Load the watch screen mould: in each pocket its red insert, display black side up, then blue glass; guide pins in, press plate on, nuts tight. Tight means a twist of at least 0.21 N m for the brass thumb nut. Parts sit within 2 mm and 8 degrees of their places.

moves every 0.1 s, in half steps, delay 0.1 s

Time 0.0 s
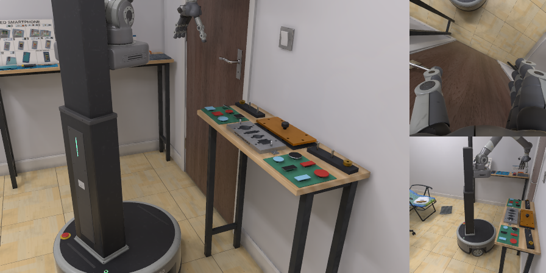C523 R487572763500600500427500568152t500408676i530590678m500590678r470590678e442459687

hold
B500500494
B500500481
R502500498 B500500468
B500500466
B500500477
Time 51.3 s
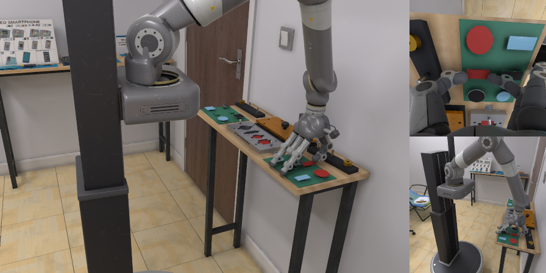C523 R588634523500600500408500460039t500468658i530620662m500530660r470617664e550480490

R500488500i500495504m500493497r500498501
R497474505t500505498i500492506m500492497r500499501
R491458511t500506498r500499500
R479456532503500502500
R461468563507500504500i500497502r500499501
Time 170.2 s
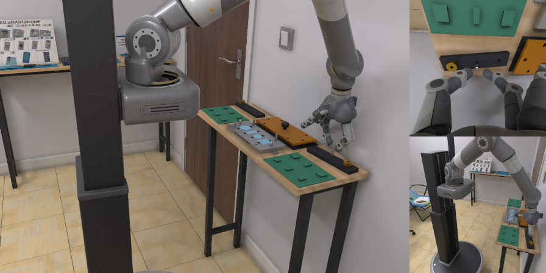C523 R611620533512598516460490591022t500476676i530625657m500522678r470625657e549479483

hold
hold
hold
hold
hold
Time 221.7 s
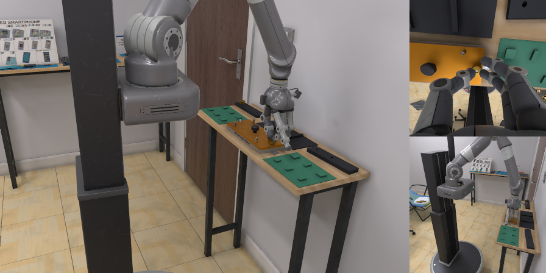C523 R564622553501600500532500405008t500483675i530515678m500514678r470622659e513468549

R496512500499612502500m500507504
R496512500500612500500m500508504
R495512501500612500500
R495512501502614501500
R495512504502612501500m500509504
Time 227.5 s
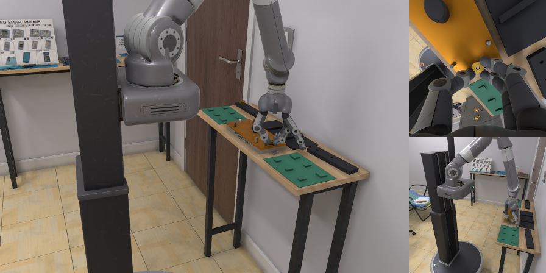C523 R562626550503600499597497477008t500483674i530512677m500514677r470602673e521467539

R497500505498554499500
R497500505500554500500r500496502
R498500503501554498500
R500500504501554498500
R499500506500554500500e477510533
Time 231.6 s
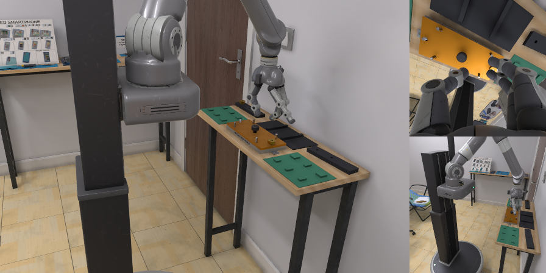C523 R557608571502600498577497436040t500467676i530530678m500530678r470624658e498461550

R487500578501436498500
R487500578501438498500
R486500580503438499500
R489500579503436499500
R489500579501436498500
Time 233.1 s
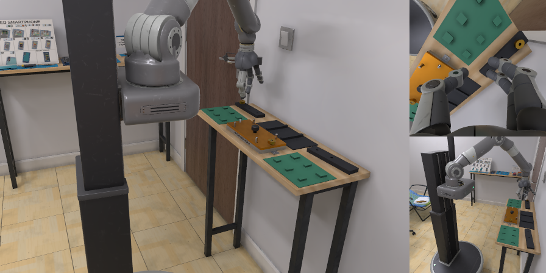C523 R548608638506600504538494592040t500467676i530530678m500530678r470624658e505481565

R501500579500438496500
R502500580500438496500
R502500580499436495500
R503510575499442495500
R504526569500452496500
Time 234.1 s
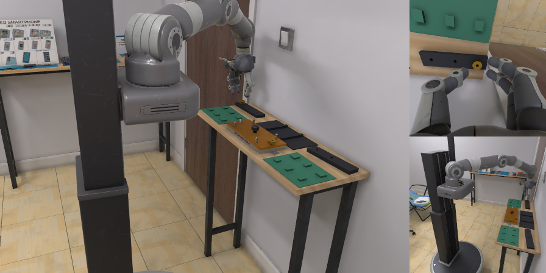C523 R550619671507600507454497589040t500467676i530530678m500530678r470624658e509521579

R502512501
hold
R500502500
R500500500
hold
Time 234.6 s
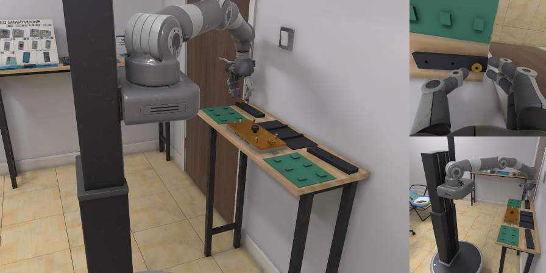C523 R550622672507599508454496589040t500467676i530530678m500530678r470624658e509524579

hold
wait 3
R501514498t500503499i500498499
R502528497t500508498i500494498m500496499r500498501
R501532498t500503499i500497499m500499500r500501499
R500524500t500508498i500494499m500494499r500499501
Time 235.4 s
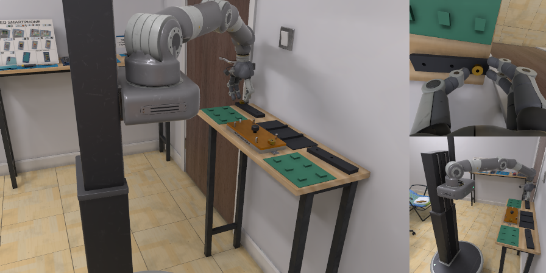C523 R550626671507599508454496589035t500471675i530527677m500529677r470622660e509526579

R500512500t500498501i500502501m500500501r500503497
Ri500502501r500504496
hold
Rt500496501r500505496
Rt500502501i500496500m500496500r500504496
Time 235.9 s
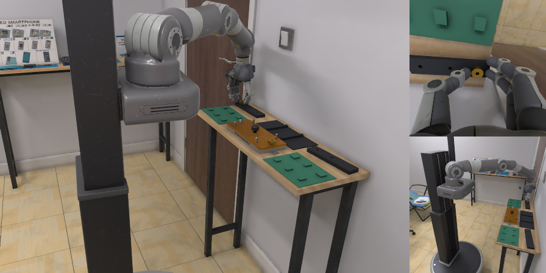C523 R550628671507599508454496589032t500472675i530527678m500528678r470621660e509528579

Rt500503501i500490500m500490500r500503497
Ri500494500m500494500
Rt500504500i500495500m500495500
Rt500503499m500498499
Rt500509497i500494498m500492497r500495504
Rt500515494i500490496m500487495r500493506
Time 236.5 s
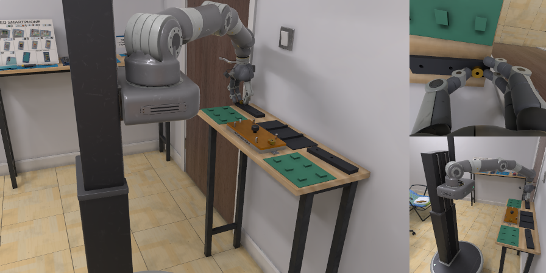C523 R550628671507599508454496589025t500474676i530520678m500522679r470624657e509528579

Rt500517494i500489496m500486495r500493506
R498500499i500492497m500485495r500492506
R498490499m500483494r500492506
R499478497500498500500m500481494r500492506
R500460484500494500500i500498500m500480493r500492505
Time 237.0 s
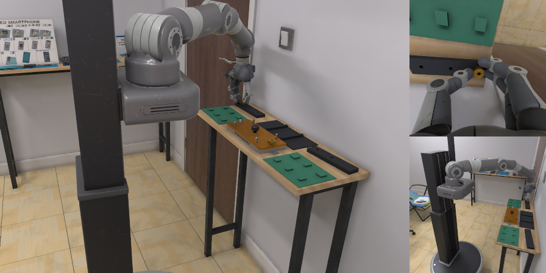C523 R550628671507599508454496589022t500479674i530509674m500524679r470614665e509527579

R498452467499484502500r500492505
R495464444496468502500m500479493r500492505
R491484428496454502500r500492505
R490496418498446503500r500493504
R489498411497440505500
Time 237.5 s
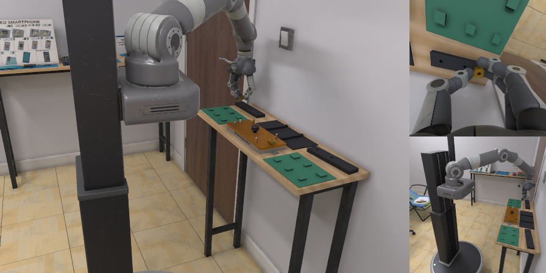C523 R549619660504600508434497575022t500479674i530507674m500524679r470603673e513505573

R488498408497438505500
R490500409497440505500e532448449
R490500409498440503500
R488500408500438504500r500498500
R489500406501438505500
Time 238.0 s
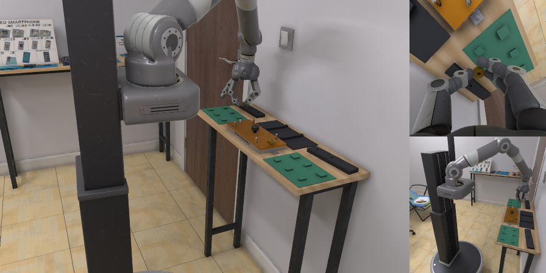C523 R545619635497600507404495527022t500479674i530507674m500524679r470598675e523488558

R490500409501440505500
R491500412501442505500t500512496m500478492r500498501
R491500416503444506500
R492504438503458506500
R495508465501478503500
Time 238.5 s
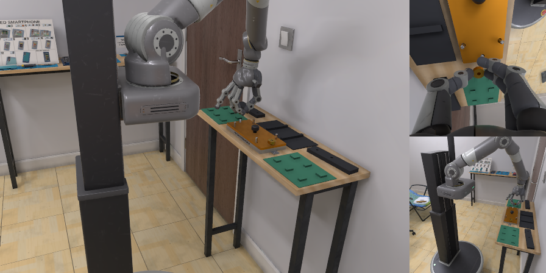C523 R542619610489599506405491469022t500479675i530507674m500524679r470595676e533479539

R496512486499492502500
R497510498
hold
hold
hold
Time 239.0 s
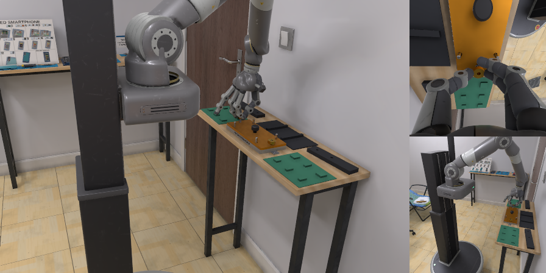C523 R541621605487599505409490459022t500479675i530507674m500524679r470595676e536480537

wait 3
R500500500
hold
hold
R501502498
R501504498
R500506500
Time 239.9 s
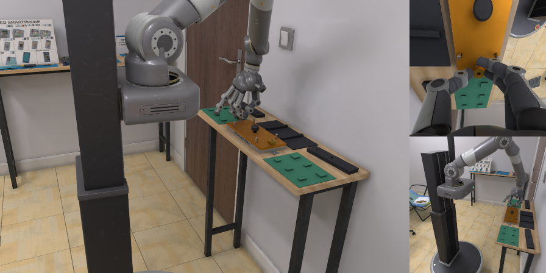C523 R541621605487599505409490460022t500479675i530507674m500524679r470595676e536480537

R500506500
R500508500
R500508500
R500508500
R500508500500502500500
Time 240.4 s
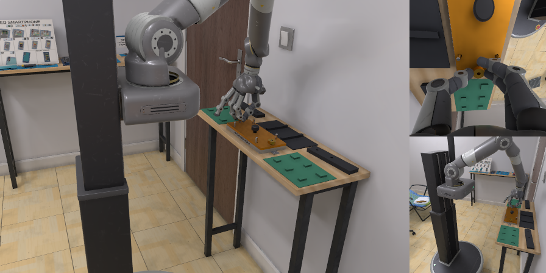C523 R542623605487599505409490460022t500479675i530507674m500524679r470595676e536481537

R500504500498518499500
R498500499495540497500
R499500497490570497500
R498500499486592496500
R498500499487600495500
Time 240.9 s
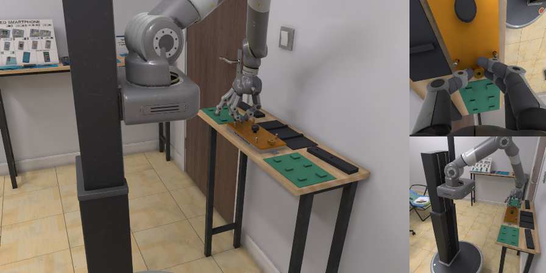C523 R542624605490599505401490490022t500479675i530507674m500524679r470595676e532480541

R497500498490602494500
R497500498492604493500e437484545
R498500499492606493500
R498500499492608493500
R498502499496608495500
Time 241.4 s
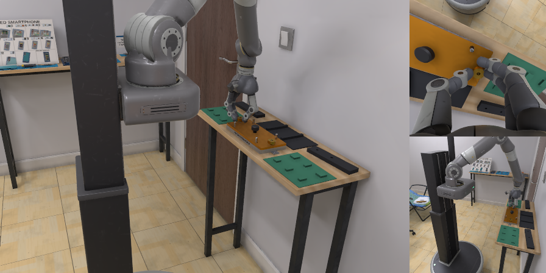C523 R541624605497600502438497579022t500478675i530507674m500523678r470595676e517475552

R499500497498608496500
R498500499498608499500
R498502499498606499500
R498502499500606500500
R498502499499608502500
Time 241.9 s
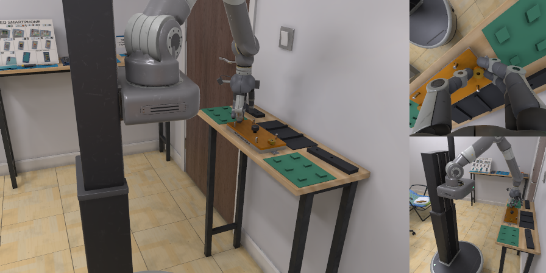C523 R540624605500600500537500593022t500478675i530507674m500523678r470595676e504475560

R498500499499608502500e453512529
R498502499500608500500
R497502501498606499500
R498502499499606502500
R500502500500604500500
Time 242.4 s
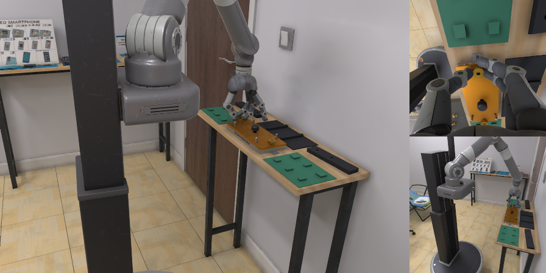C523 R540624605500600500599499515022t500478675i530507674m500523678r470595676e492477567

R500500500500570500500
R498500499500526500500
hold
hold
R501500498t500508498m500487496
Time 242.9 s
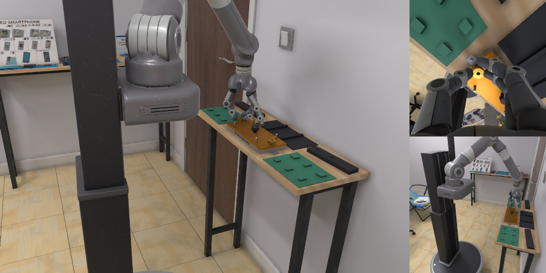C523 R540624605501600500593500463022t500478675i530507674m500523678r470595676e486480571

R504500498t500501500m500498500
R504496498499492502500t500499500i500501500m500501500
R504492498499482502500t500498499i500503500m500503500
R503486499500460500500t500497499i500505500m500504499
R500482500500436500500t500496500i500509502m500504500r500506497
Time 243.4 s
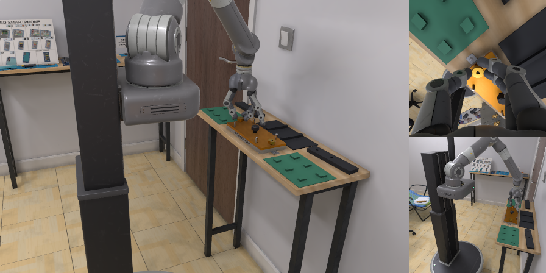C523 R541624605500600499595500470025t500475676i530507674m500524678r470595676e487479570

R500486500502416501500t500497500i500513503m500501500r500516491
R500492500502404501500i500513503r500520489
R502496501500398500500i500510502r500520488
R499498502500398500500i500506502r500514490
R499500502500398500500r500509492e532492481
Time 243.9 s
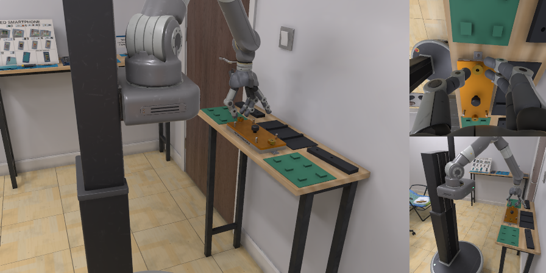C523 R541621605500600500587500549031t500472676i530522677m500526678r470615665e496474563

R501500498500398500500i500502501r500505496
R500500500500398500500r500503497
R500498500500406500500r500503497
R500498500500442500500r500505496
hold
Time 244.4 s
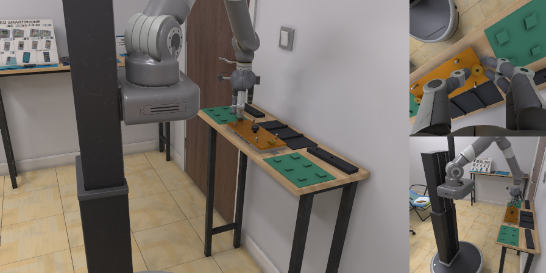C523 R541621605500600500509500600031t500472676i530526678m500526678r470618663e506472557

hold
Rr500505496
R498500499499494502500t500504500i500496500m500496500
R498500499500456500500t500511500i500489500m500489500
R501500498500416500500t500507498i500495498m500494498r500499500
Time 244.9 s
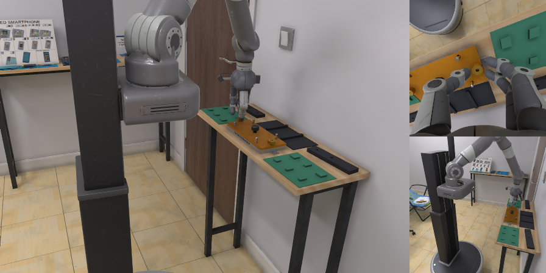C523 R541621605500600500499500600030t500472676i530525678m500526678r470624658e507472557

R501500498500400500500t500502500i500498500m500498500r500500499
R500500500500398500500t500504500i500496500m500496500r500501499
R498500499500398500500t500508498i500493499m500493499r500499501e530504480
R498500499500398500500t500501500i500498500m500498500r500501500
R501500498500398500500t500504499i500497499m500496499r500499501
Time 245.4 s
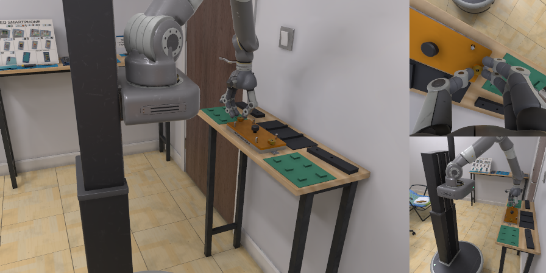C523 R540621605500600500420500560012t500481675i530516678m500517678r470625657e515473551

R503500499500406500500t500512495i500490496m500490496r500494505
R500508500500442500500t500501500i500499500m500499500r500499500
R500514500500490500500t500508497i500493498m500493498r500496503
R499512502500546500500t500497502i500503502m500503502r500503497
R500508500500590500500t500502500i500498500m500498500r500497503
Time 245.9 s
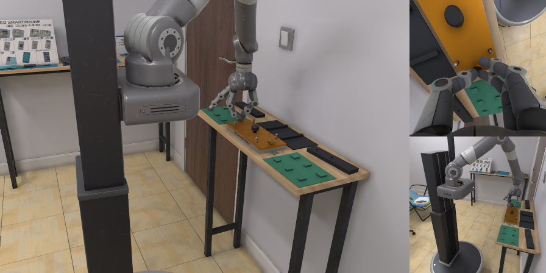C523 R540622605500600500400500501000t500488672i530511676m500510676r470621659e522475548

R500508500499610502500r500493505e463496527
R500508500500614500500i500499500
R500508500500612500500t500500501m500500501r500492506
R500508500500612500500t500498502i500502501m500501501r500492505
R500508500500614500500t500497502i500503501m500502502r500493505
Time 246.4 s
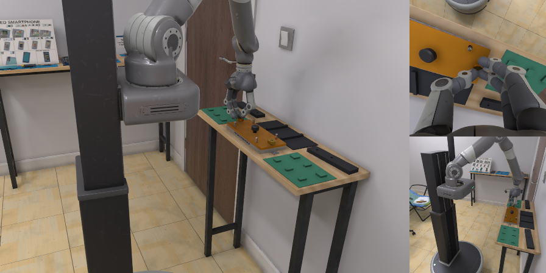C523 R541622605500600500443500582000t500489673i530509676m500510676r470614665e513473554

R500508500500614500500i500503501m500503502r500493504
R500508500500614500500t500496502i500503501m500504502r500498502
R501510498500612500500r500503499e457508531
R501510498500612500500r500507496
R501510498500614500500t500495503r500507495
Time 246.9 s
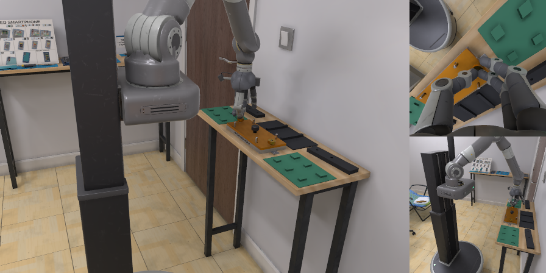C523 R541622605500600500545500589000t500489673i530513677m500509676r470608669e502474561

R501510498500614500500m500505502r500507495
R498510499498612499500i500501500r500506496
R498510499498612499500r500505496
R498510499501612498500
R498510499501614498500r500503497
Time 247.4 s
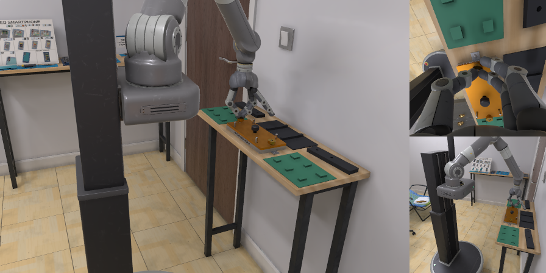C523 R541622605499600500600501504000t500489673i530514678m500510676r470619662e491477567

R500510500498614499500e446532534
R500510500498612499500r500507494
R500510500498612499500
R500510500498614499500
R500510500498614499500
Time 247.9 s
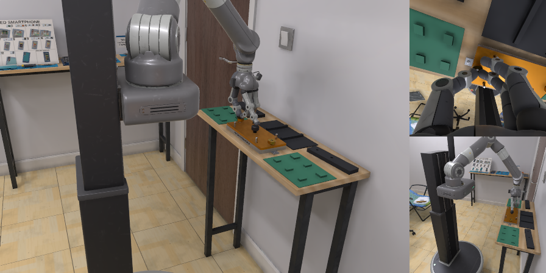C523 R541622605499600500552500415000t500488674i530514678m500511676r470618663e479483574

R500510500498612499500
R500508500498604499500
R500502500500566500500
R501496498500516500500
R503496499500458500500r500505496
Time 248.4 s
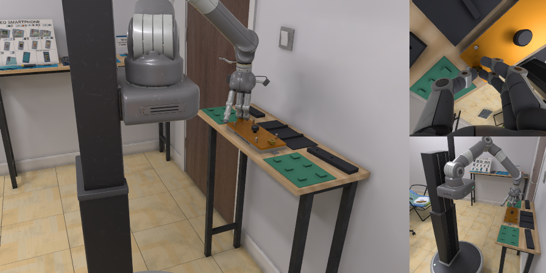C523 R540622605500600500465500406001t500488674i530514678m500512677r470618663e468491579

R502496501500412500500t500496501i500501501m500502501r500506494e529474486
R502496501500394500500t500498500r500505496
R502498501501390498500m500501500r500505496
R502498501501390498500r500503497
R500498500500390500500r500503497
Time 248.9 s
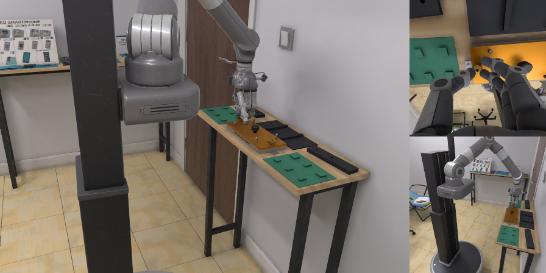C523 R541621605500600500539500408009t500483676i530515678m500515678r470621660e476484575

R500500500499390502500
R502500501500390500500
R500500500500392500500
R498500499499392502500
R500500500499390502500
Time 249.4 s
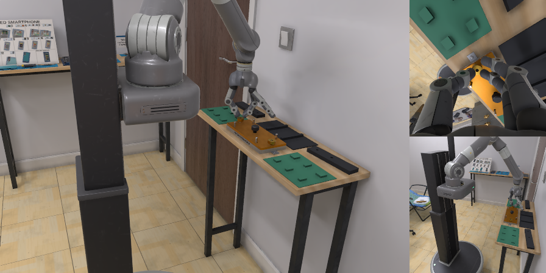C523 R541621605501600500599499489009t500483676i530515678m500515678r470624657e489476568

R502500501502390501500e539488476
R500498500502392501500
R498500499500392500500
R498500499500390500500
R500500500500390500500
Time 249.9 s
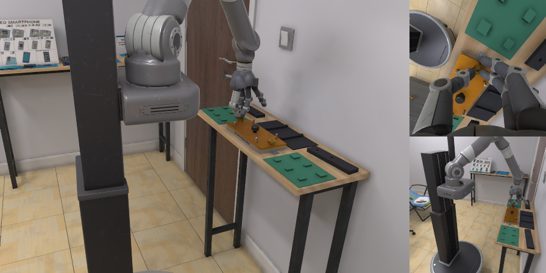C523 R541621605500600500558500582009t500483676i530515678m500515678r470624657e500473561

R500500500500392500500
R498500499500392500500
R498500499499392502500
R500500500499392502500
R500500500500390500500e533502480
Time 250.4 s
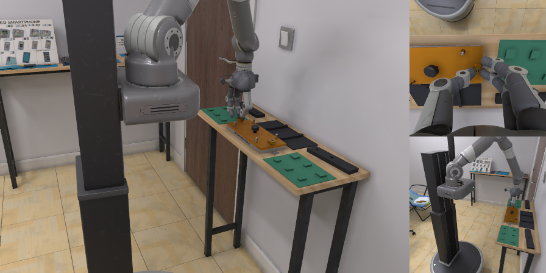C523 R540621605500600500456500590009t500483676i530515678m500515678r470624657e511472554

R499500497500390500500
R498500499500392500500
R501500498502400501500
R501500498500438500500
R500500500500480500500
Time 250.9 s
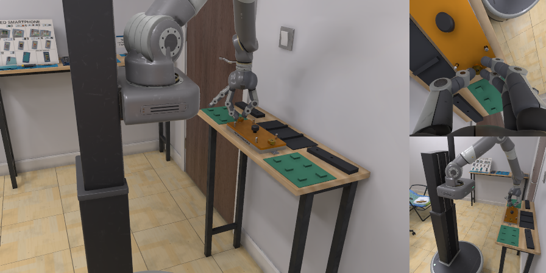C523 R540621605500600500400500508009t500483676i530515678m500515678r470624657e521474548

hold
hold
R501508498
R501514498500508500500
R500512500500546500500
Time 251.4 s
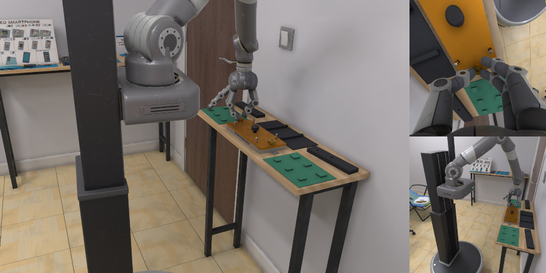C523 R540621605500600500400500499009t500483676i530515678m500515678r470624657e522474547

R502510501500590500500
R502510501500608500500m500502502e459498532
R503510499498612499500e458500533
R503510499498612499500m500502503e461502531
R505510499498612499500m500503503
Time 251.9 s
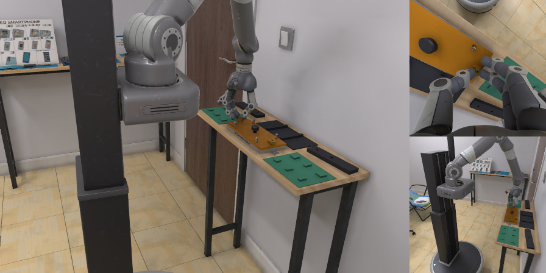C523 R540622605500600500428499569007t500483676i530515678m500513676r470624657e515473553

R504510498498612499500m500503504
R502510497498612499500m500504504
R503510495498612499500
R503512495497612501500m500505503
R500512496497612501500m500506503
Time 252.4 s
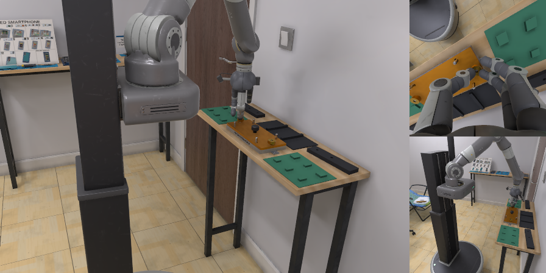C523 R541622606500600501525499597007t500483676i530515678m500513678r470624657e504473559

R500512496497612501500e453516533
R501512494497612501500
R499512495497612501500m500507503
R499512495498612499500
R499512495497612501500m500508503
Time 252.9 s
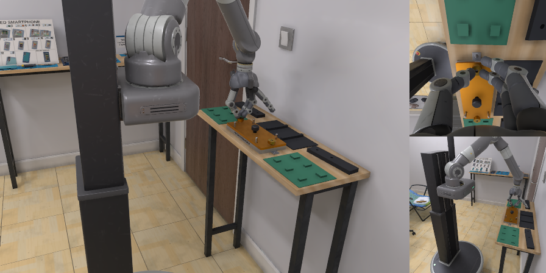C523 R541622606500600501597500525007t500483676i530515678m500513678r470624657e493476566

R498512496499612502500m500508504
R498512496499612502500m500508504
R496512495499612502500m500509504e451534532
R495512497500612500500
R495512497500612500500
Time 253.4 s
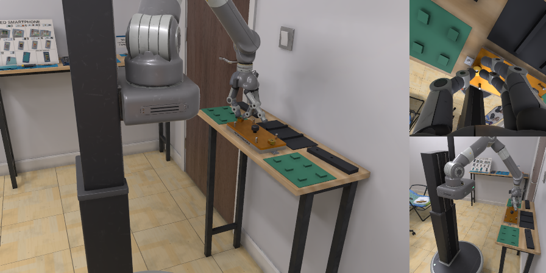C523 R541622605500600500569500427007t500483676i530515678m500513678r470624657e480482573

R497512498499612502500m500509504
R498512499499612502500m500510504
R496512500500604500500
R496504500502566501500
R497498501502516501500m500510504
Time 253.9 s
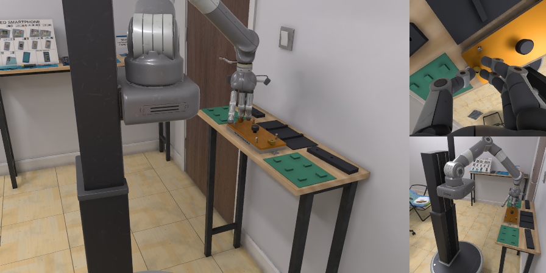C523 R541622605500600499472500404008t500483676i530515678m500514678r470624657e468491579

R498498499500456500500
R500496500500410500500m500496498
R500496500500394500500m500493497
R503498499502390501500m500492497e540468479
R500500500502390501500
